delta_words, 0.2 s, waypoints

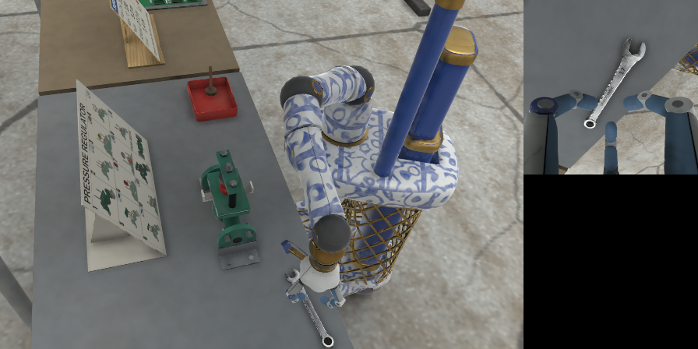R 186 1000 502, 0 100 -1, 92 0 38, 40, tips 0 -29 133, 24 13 132, -24 14 133. Base. Camera 1063, 5 76 65, 100 -7 0

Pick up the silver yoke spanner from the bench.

R down 24 tipaway 0 close 1t500500500i501500500m500500500 B500500500
